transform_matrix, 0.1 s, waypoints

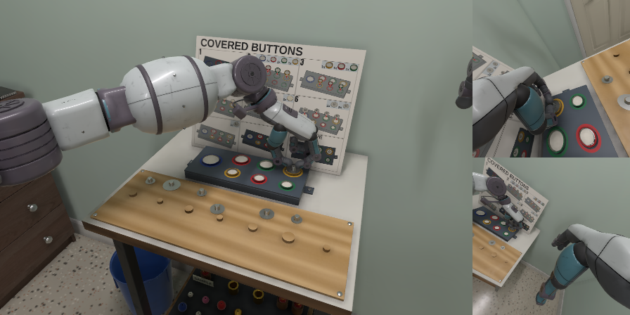R 663 -413 326, 0 0 -100, 100 0 0, 119, tips 21 -14 152, 30 130 154, 6 130 155. L 937 -176 29, 1 -7 -100, -21 98 -7, 0, tips 24 -43 133, 29 -69 136, 9 -56 79. Camera 283 -259 486, 78 28 -55, 33 -94 -1
right matrix: 0.001 1.000 0.001 0.663 1.000 -0.001 0.000 -0.413 0.000 0.001 -1.000 0.326; gripper: 0.119; thumb: 0.021 -0.014 0.152; index: 0.030 0.130 0.154; middle: 0.006 0.130 0.155
left matrix: -0.978 -0.207 0.011 0.937 -0.207 0.976 -0.070 -0.176 0.004 -0.071 -0.997 0.029; gripper: 0.000; thumb: 0.024 -0.043 0.133; index: 0.029 -0.069 0.136; middle: 0.009 -0.056 0.079

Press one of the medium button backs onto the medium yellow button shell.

right matrix: 0.001 1.000 0.000 0.663 1.000 -0.001 0.000 -0.413 0.000 0.000 -1.000 0.325
left matrix: -0.976 -0.216 0.009 0.937 -0.216 0.974 -0.069 -0.176 0.006 -0.069 -0.998 0.015; thumb: 0.027 -0.062 0.123; index: 0.032 -0.051 0.124; middle: 0.009 -0.055 0.080
